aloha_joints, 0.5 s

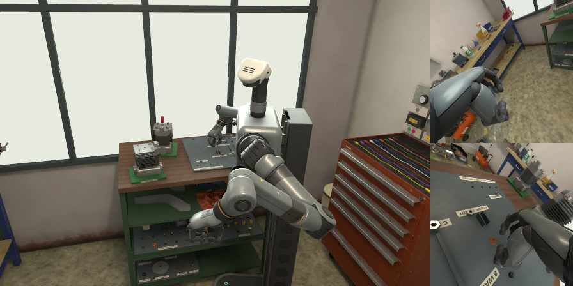R joints -32 59 34 77 103 -81 -87, 253 -659 35, 0 -1 -100, 72 69 -1, 11, tips 17 27 108, 26 66 109, 6 43 75, -13 40 67. L joints -48 37 77 139 98 -92 -20, 220 510 284, 0 0 -100, -98 19 0, 10, tips 18 -28 107, 26 -65 109, 6 -44 75, -13 -40 67. Torso joints 727. Camera 156 1247 957, 5 -90 -43, -100 -6 2
[-0.831, 0.643, 1.351, 2.418, 1.716, -1.611, -0.341, 0.11, 0.018, -0.028, 0.107, 0.026, -0.065, 0.109, 0.006, -0.044, 0.075, -0.013, -0.040, 0.067, -0.556, 1.037, 0.594, 1.335, 1.800, -1.416, -1.510, 0.12, 0.017, 0.027, 0.108, 0.026, 0.066, 0.109, 0.006, 0.043, 0.075, -0.013, 0.040, 0.067, 0.727]

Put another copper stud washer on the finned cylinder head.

[-0.831, 0.644, 1.350, 2.418, 1.716, -1.611, -0.340, 0.11, 0.018, -0.028, 0.108, 0.025, -0.065, 0.109, 0.006, -0.044, 0.074, -0.013, -0.040, 0.067, -0.540, 1.010, 0.558, 1.332, 1.778, -1.392, -1.530, 0.12, 0.017, 0.027, 0.108, 0.026, 0.065, 0.109, 0.006, 0.043, 0.075, -0.013, 0.040, 0.066, 0.727]
